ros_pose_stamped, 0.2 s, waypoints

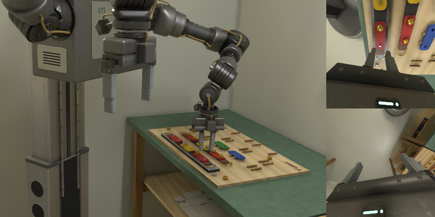R 485 -407 425, 0 0 -100, 0 100 0, 110. L 340 295 82, 0 0 -100, 74 67 0, 28. Base. Camera 941 -1050 627, -49 83 -27, 85 52 5
right_pose: {position: {x: 0.4849, y: -0.4065, z: 0.4249}, orientation: {x: 0.000, y: 1.000, z: -0.001, w: 0.000}}
right_gripper: {position: 0.1100}
left_pose: {position: {x: 0.3399, y: 0.2953, z: 0.0822}, orientation: {x: 0.406, y: 0.914, z: -0.001, w: 0.001}}
left_gripper: {position: 0.0278}
base: {forward: 0.0000, left: 0.0000, turn_left: 0.000}

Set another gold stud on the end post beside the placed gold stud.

right_pose: {position: {x: 0.4854, y: -0.4067, z: 0.4247}, orientation: {x: 0.000, y: 1.000, z: 0.000, w: 0.000}}
left_pose: {position: {x: 0.3877, y: 0.2642, z: 0.0831}, orientation: {x: 0.430, y: 0.903, z: -0.001, w: 0.001}}
left_gripper: {position: 0.0277}
